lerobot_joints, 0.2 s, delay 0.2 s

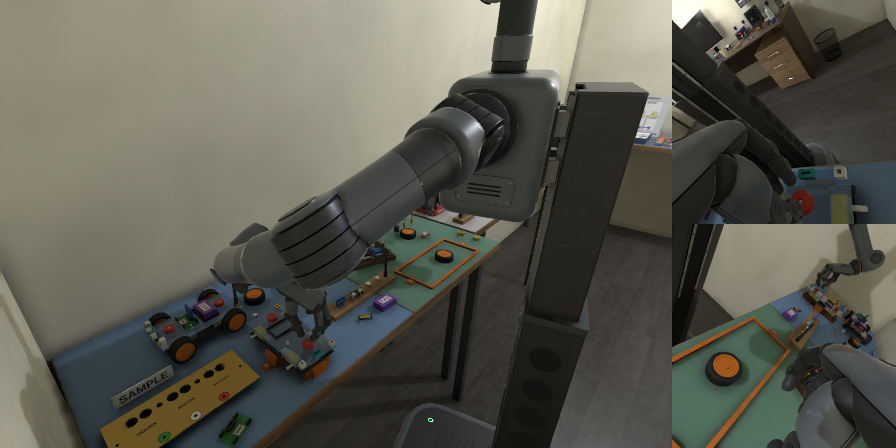R joints -41 54 19 127 93 -79 -80, 267 -369 122, 0 1 -100, 12 99 1, 31, tips 17 14 109, 27 79 110, 6 44 75, -13 40 67. L joints 27 74 -56 94 -83 90 38, 336 309 94, 1 1 -100, 96 29 1, 14, tips 17 -32 124, 25 -62 125, 6 -62 125, -13 -41 67. Torso joints 787. Base. Camera -37 802 632, 46 -78 -42, -87 -49 -4
{"right_j1.pos": -41.2, "right_j2.pos": 53.5, "right_j3.pos": 19.2, "right_j4.pos": 127.3, "right_j5.pos": 93.4, "right_j6.pos": -78.8, "right_j7.pos": -80.0, "right_grip.pos": 33, "right_thumb_x.pos": 17.1, "right_thumb_y.pos": 13.7, "right_thumb_z.pos": 109.2, "right_index_x.pos": 26.9, "right_index_y.pos": 79.1, "right_index_z.pos": 110.1, "right_middle_x.pos": 5.6, "right_middle_y.pos": 44.0, "right_middle_z.pos": 74.8, "right_ring_x.pos": -13.1, "right_ring_y.pos": 40.2, "right_ring_z.pos": 66.7, "left_j1.pos": 26.8, "left_j2.pos": 73.9, "left_j3.pos": -56.1, "left_j4.pos": 94.3, "left_j5.pos": -82.8, "left_j6.pos": 90.3, "left_j7.pos": 37.7, "left_grip.pos": 14, "left_thumb_x.pos": 16.8, "left_thumb_y.pos": -31.8, "left_thumb_z.pos": 124.0, "left_index_x.pos": 24.8, "left_index_y.pos": -62.0, "left_index_z.pos": 125.0, "left_middle_x.pos": 5.6, "left_middle_y.pos": -61.9, "left_middle_z.pos": 124.6, "left_ring_x.pos": -13.1, "left_ring_y.pos": -40.5, "left_ring_z.pos": 66.9, "t1.pos": 787.4, "forward.pos": 0.0, "left.pos": 0.0, "turn_left.pos": 0.0}

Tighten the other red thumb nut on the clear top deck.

{"right_j1.pos": -41.2, "right_j2.pos": 53.5, "right_j3.pos": 19.2, "right_j4.pos": 127.2, "right_j5.pos": 93.4, "right_j6.pos": -78.8, "right_j7.pos": -80.1, "right_grip.pos": 33, "right_thumb_x.pos": 17.0, "right_thumb_y.pos": 13.2, "right_thumb_z.pos": 109.2, "right_index_x.pos": 27.0, "right_index_y.pos": 79.3, "right_index_z.pos": 110.9, "right_middle_x.pos": 5.6, "right_middle_y.pos": 44.0, "right_middle_z.pos": 74.9, "right_ring_x.pos": -13.2, "right_ring_y.pos": 40.2, "right_ring_z.pos": 66.7, "left_j1.pos": 6.9, "left_j2.pos": 85.0, "left_j3.pos": -45.9, "left_j4.pos": 98.9, "left_j5.pos": -60.0, "left_j6.pos": 60.6, "left_j7.pos": 64.5, "left_grip.pos": 14, "left_thumb_x.pos": 17.0, "left_thumb_y.pos": -31.8, "left_thumb_z.pos": 124.0, "left_index_x.pos": 24.7, "left_index_y.pos": -61.8, "left_index_z.pos": 125.0, "left_middle_x.pos": 5.6, "left_middle_y.pos": -61.9, "left_middle_z.pos": 124.6, "left_ring_x.pos": -13.2, "left_ring_y.pos": -40.7, "left_ring_z.pos": 67.3, "t1.pos": 787.4, "forward.pos": 0.0, "left.pos": 0.0, "turn_left.pos": 0.0}
